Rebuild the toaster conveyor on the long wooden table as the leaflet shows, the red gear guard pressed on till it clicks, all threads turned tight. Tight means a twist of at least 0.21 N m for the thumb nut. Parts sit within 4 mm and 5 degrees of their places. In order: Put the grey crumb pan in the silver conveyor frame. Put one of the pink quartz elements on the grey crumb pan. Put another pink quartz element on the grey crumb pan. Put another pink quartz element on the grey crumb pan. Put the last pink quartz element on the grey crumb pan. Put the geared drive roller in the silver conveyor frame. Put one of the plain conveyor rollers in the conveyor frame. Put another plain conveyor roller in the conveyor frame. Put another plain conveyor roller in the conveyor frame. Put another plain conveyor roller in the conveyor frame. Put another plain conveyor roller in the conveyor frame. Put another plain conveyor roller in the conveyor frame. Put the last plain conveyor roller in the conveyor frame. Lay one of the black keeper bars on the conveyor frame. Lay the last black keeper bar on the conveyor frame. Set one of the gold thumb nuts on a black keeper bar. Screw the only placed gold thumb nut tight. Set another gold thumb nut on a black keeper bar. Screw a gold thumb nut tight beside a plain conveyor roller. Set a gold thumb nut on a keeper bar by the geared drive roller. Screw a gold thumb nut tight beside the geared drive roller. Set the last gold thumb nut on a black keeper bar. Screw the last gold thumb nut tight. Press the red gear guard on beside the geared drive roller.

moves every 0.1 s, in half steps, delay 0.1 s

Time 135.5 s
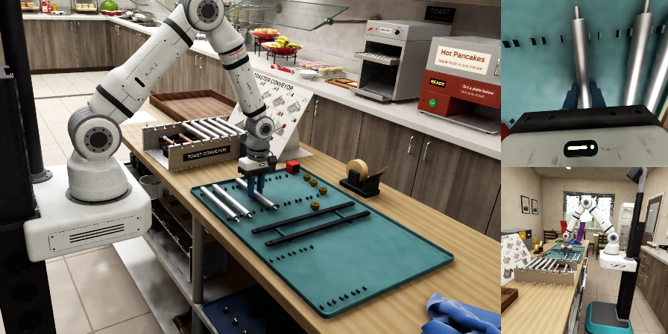C522 R516643557500600500416500446022e472506533

R473404525500498500500
R457406547500496500500
R444420562500496500500
R433436575499496502500
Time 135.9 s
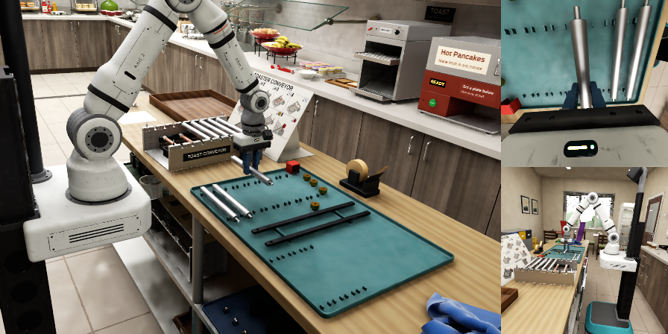C522 R510627563501600500417501445022e461498531

R428448582499494502500
R427460585
R428468588502496501500
R428476593
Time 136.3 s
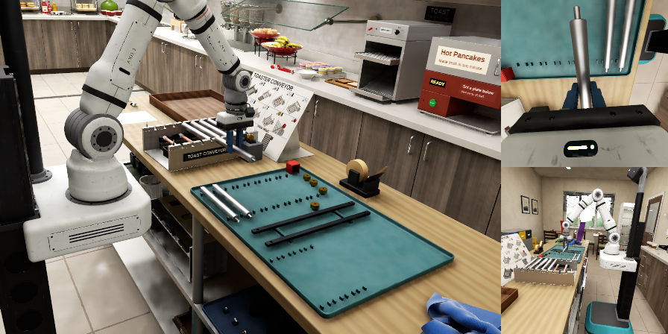C522 R493617581500600500419500442022e446493535

R429484595
R428494597
R430500598
R430504598500498500500
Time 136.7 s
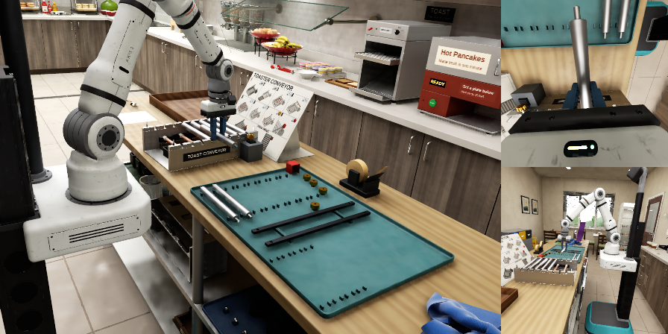C522 R481614598500600500419500442022e442493540

R432504599
R431504594
R437502588
R452502568
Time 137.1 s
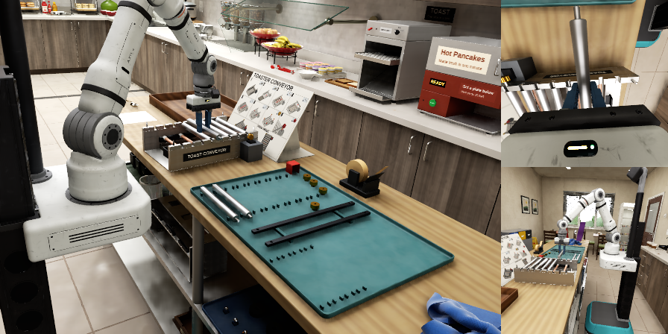C522 R467615617501600499419500441022e437497551

R468502547
R485500524
hold
hold
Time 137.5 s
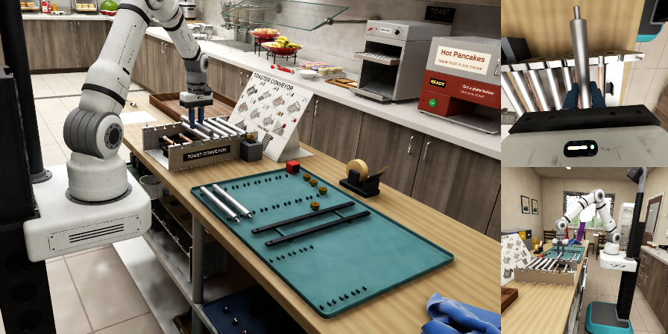C522 R460615625500600500419500441022e434500557

hold
hold
R487502518
R473504536
R459510558
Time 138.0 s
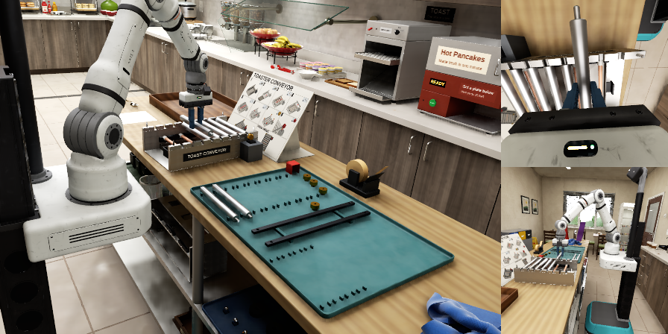C522 R459616627500600500419500441022e434500557

R453518565
R461532553
R476544533
R490544513
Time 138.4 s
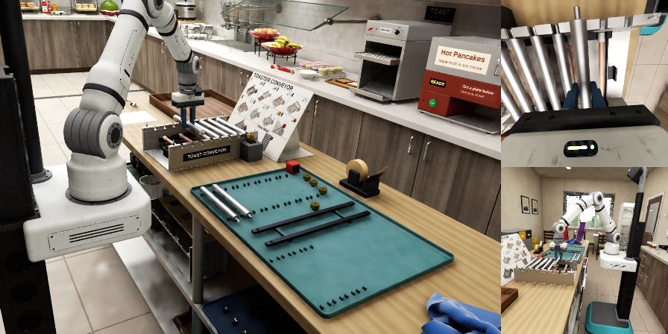C522 R451621638500600499419500441022e431506566

R498536505
R498528499
R500522500
R501514498
